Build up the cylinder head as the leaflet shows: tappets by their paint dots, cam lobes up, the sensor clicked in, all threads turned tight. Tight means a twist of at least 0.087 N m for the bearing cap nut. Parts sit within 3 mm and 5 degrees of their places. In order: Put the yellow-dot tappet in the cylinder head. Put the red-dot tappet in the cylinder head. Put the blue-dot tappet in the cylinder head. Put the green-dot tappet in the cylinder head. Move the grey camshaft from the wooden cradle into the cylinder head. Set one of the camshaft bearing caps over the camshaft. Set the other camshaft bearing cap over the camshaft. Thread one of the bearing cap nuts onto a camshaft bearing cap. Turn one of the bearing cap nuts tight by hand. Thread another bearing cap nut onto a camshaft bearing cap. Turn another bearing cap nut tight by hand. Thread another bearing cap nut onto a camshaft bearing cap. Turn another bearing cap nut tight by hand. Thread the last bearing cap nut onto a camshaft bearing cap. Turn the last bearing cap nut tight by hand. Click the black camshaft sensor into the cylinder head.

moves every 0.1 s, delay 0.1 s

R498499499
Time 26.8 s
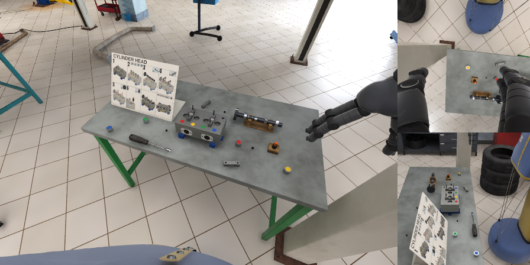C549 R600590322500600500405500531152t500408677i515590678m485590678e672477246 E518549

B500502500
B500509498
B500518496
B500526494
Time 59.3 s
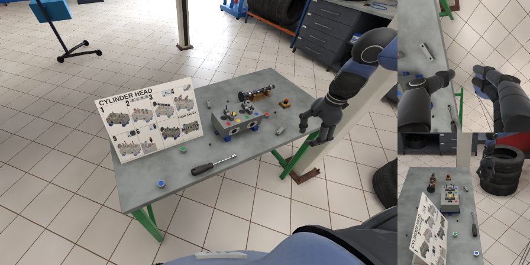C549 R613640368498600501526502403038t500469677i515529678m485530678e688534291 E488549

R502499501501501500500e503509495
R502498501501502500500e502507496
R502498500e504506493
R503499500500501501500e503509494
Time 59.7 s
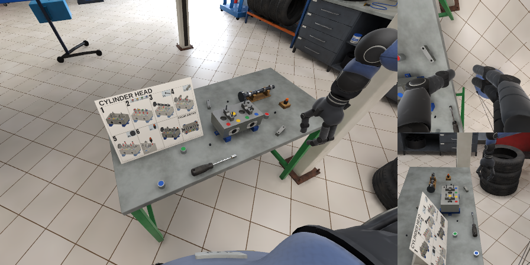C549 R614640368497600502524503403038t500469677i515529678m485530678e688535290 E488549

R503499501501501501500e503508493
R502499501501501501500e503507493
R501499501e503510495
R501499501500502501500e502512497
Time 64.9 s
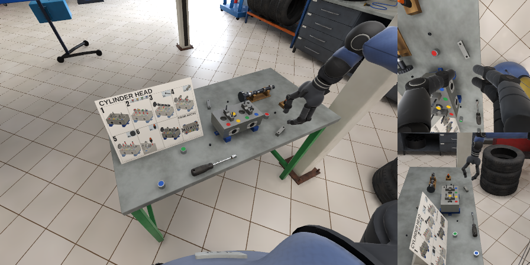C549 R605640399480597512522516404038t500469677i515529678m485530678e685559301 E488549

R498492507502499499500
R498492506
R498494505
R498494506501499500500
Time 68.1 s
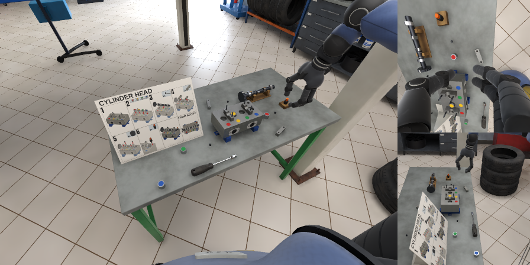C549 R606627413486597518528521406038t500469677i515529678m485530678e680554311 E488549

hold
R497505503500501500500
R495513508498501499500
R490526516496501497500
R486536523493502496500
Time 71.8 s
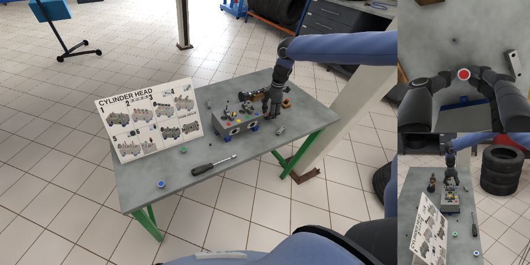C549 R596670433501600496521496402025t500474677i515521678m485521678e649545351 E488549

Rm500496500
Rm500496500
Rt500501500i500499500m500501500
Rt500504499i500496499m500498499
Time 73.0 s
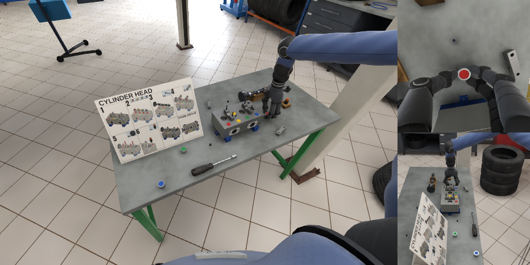C549 R596669433501600496521496402019t500476676i515520678m485516678e649544350 E488549

R483453493t500509497i500492498m500493498
R476446490t500511496i500491497m500492497e497478500
R471443488e494475502
R467443487e491476504
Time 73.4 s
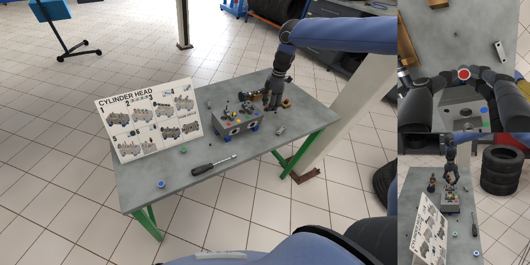C549 R591654431501600497521497402019t500476676i515520678m485516678e650537348 E488549

R462449484
R454457481
R447468479e478475513
R442482477499499500500e469461515
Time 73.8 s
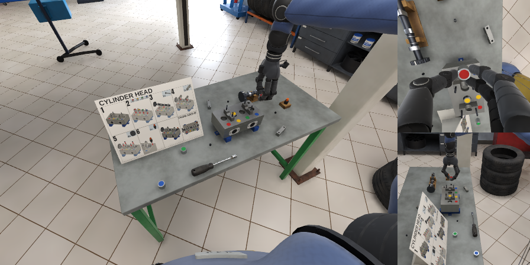C549 R574630424501600497521497402019t500477676i515520678m485516677e647528350 E488549

R440492475e463455515
R440500474e465470516
R442506475e468490519
R447513477499500501500e471504520
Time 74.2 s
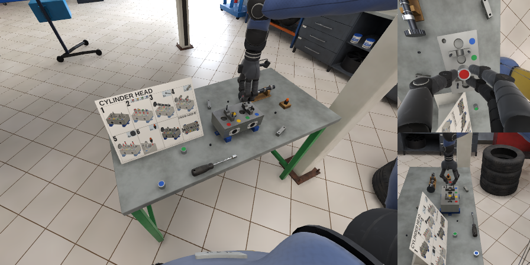C549 R553626415502600497522496402019t500477676i515520678m485516677e633511356 E488549

R457519481e474510519
R471526487
R485528493
R494524497
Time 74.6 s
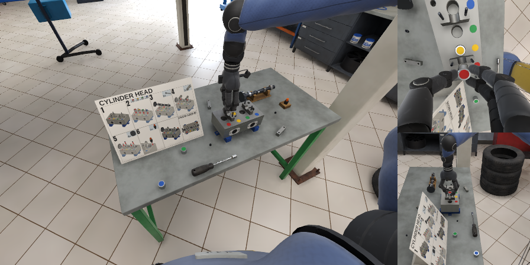C549 R532635406502600496522496402019t500477676i515520678m485516677e622513364 E488549

R498515498
hold
hold
R499498499
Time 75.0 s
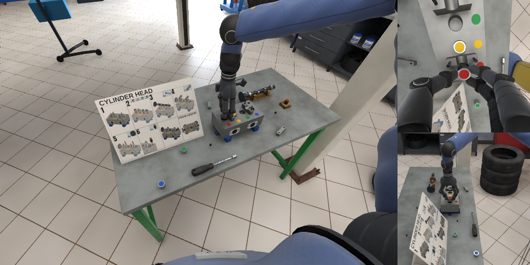C549 R530642406501600496522496402019t500477676i515520678m485516677e621518366 E488549

hold
hold
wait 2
R500501499500500498500
R500503499
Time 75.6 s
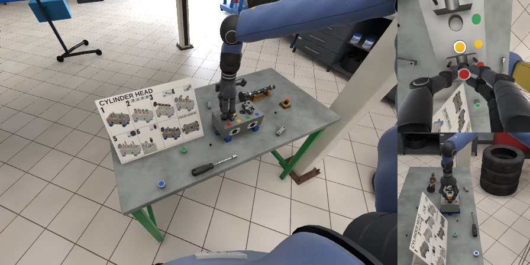C549 R530642406501600496522496402019t500477676i515520678m485516677e621518366 E488549

R499504499500500498500
R499504498
R499504498
R499503498
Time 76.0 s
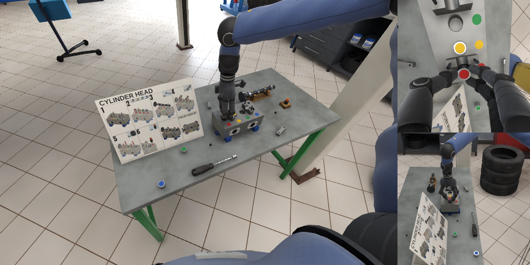C549 R531645406503600496521495402019t500477676i515520678m485516677e619519367 E488549

R499502499
R499502499
hold
hold
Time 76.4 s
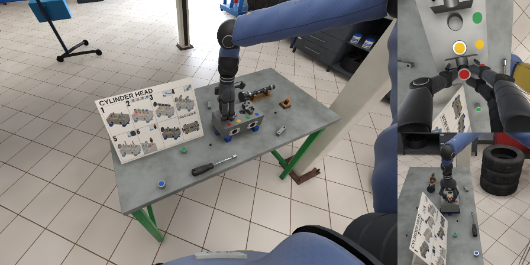C549 R530646406504600496521495402018t500477676i515520678m485516677e618520367 E488549

R499499499
hold
Rt500509497m500493498
Rt500504499i500496499m500497499
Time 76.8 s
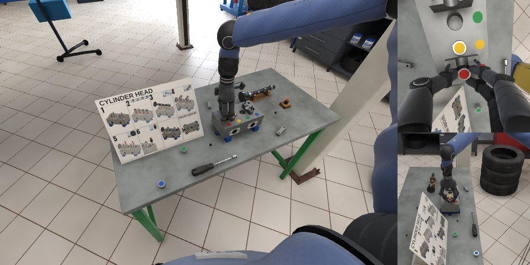C549 R530647406504600496521495402018t500477676i515520678m485516677e618520367 E488549

Rt500499500i500501500m500501500
Rt500498500i500502500m500502500
Rt500497500i500503500m500503500
Rt500497500i500504500m500504500
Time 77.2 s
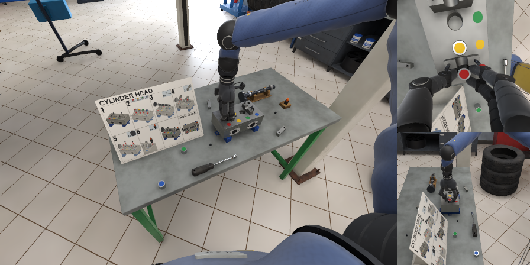C549 R530647406503600496521495402022t500475677i515521678m485517678e618520367 E488549

Rt500494500i500507500m500510500
Rt500497500m500510500
Rt500498500
hold
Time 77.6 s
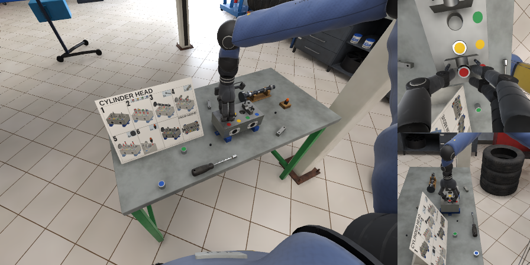C549 R530647406503600496521495402034t500470677i515527678m485525678e618520367 E488549

hold
hold
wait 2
R499490499t500499500i500501500m500501500e499495499
R498481497e501490497
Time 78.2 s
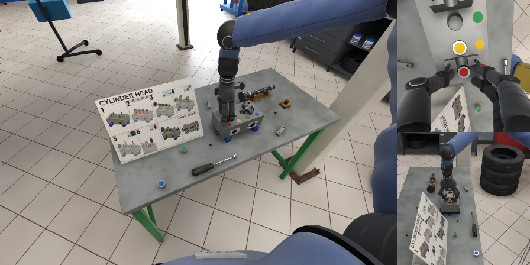C549 R530647406504600496521495402036t500470677i515529678m485529678e618520367 E488549

R491473490e499487497
R483473480500498500500e496487498
R470481467500496500500e487490503
R461493456499494500500e479496509
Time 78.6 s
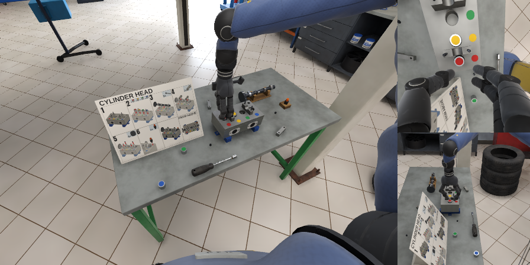C549 R526636400503600496523496403038t500469677i515530678m485529678e618514366 E488549

R456501451499492500500e473500513
R455507450499491501500e469503514
R455512449499491501500
R457514449499490501500
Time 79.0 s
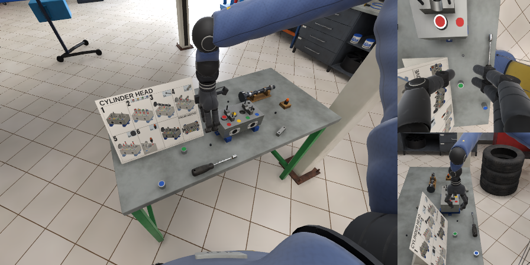C549 R510637382504600497533496406038t500469677i515530678m485529678e606512371 E488549

R457515451499490501500
R456517450499490501500e452510516
R457518451499490501500
R457518451499490501500
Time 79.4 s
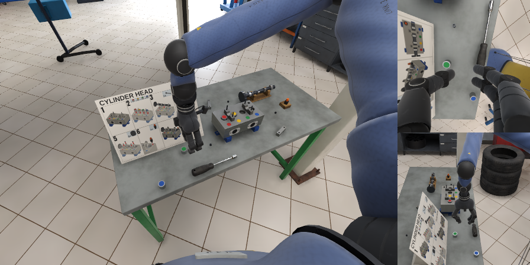C549 R489646359504600497548495413038t500469677i515530678m485529678e585515378 E488549

R457519451500491501500
R458519451500492501500e442519509
R461519455499493501500e444518505
R467517462499495501500e452517502
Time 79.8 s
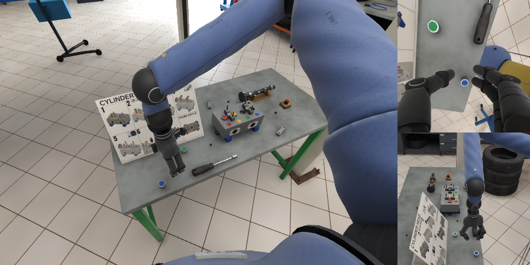C549 R472654338504600497559495420038t500469677i515530678m485529678e559522383 E488549

R478515474
R488513486500499501500
R496507494
R499502498
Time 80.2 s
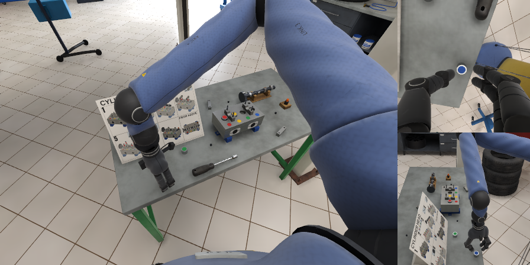C549 R464661329503600497562495422038t500469677i515530678m485529678e543529384 E488549

hold
hold
hold
R499503500
R499507502
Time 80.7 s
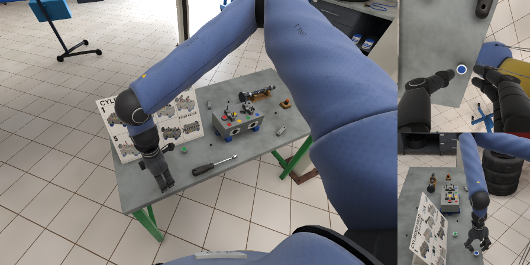C549 R464662329503600496562495422038t500469677i515530678m485529678e543529384 E488549

R499511502
R499513501t500504500i500495500m500496500
R499514500t500505500i500494500
R499513499t500505500m500496500
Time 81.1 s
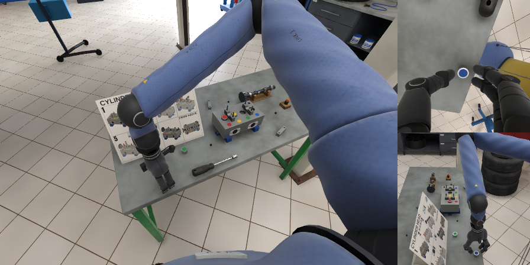C549 R463666330503600496562495422037t500470677i515529678m485529678e543533384 E488549

R499510499t500505500i500494500m500496500
R499507499t500505500i500494500m500496500
Rt500505500i500494500m500496500
R500500498t500500499i500494500m500496500
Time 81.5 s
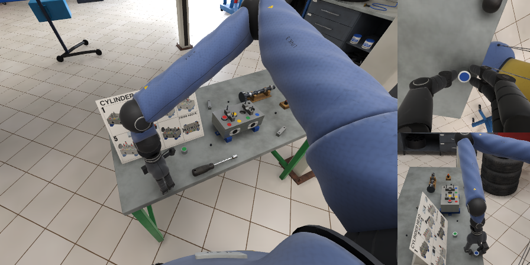C549 R463671330503600496562495422023t500476677i515521678m485524678e542537384 E488549

Rt500499500i500494500m500501500
Ri500494500
Ri500494500m500501500
Rt500503499i500498499m500497500
